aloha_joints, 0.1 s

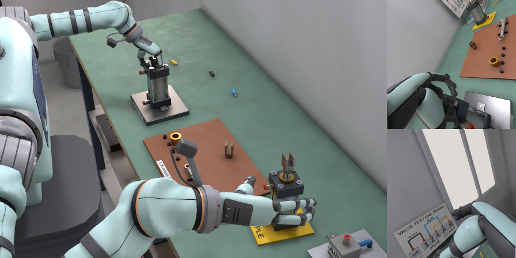R joints -26 77 43 129 70 -52 124, 410 -418 491, 72 57 -39, 63 -77 4, 81, tips 13 -10 103, 18 89 104, 3 90 105. L joints -10 62 9 96 100 -69 -13, 368 487 164, 0 0 -100, -90 43 -1, 4, tips 6 -27 91, 24 -49 92, 6 -37 61. Torso joints 426. Base. Camera 161 -938 1066, 18 76 -62, 97 -25 -3
[-0.167, 1.074, 0.156, 1.678, 1.749, -1.205, -0.234, 0.05, 0.006, -0.027, 0.091, 0.024, -0.049, 0.092, 0.006, -0.037, 0.061, -0.451, 1.348, 0.745, 2.258, 1.219, -0.906, 2.163, 1.00, 0.013, -0.010, 0.103, 0.018, 0.089, 0.104, 0.003, 0.090, 0.105, 0.426, 0.000, 0.000, 0.000]

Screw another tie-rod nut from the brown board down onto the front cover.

[-0.167, 1.074, 0.156, 1.679, 1.749, -1.205, -0.234, 0.10, 0.012, -0.024, 0.091, 0.019, -0.053, 0.092, 0.006, -0.037, 0.061, -0.451, 1.348, 0.746, 2.258, 1.219, -0.906, 2.162, 1.00, 0.013, -0.010, 0.103, 0.018, 0.089, 0.104, 0.003, 0.090, 0.105, 0.426, 0.000, 0.000, 0.000]
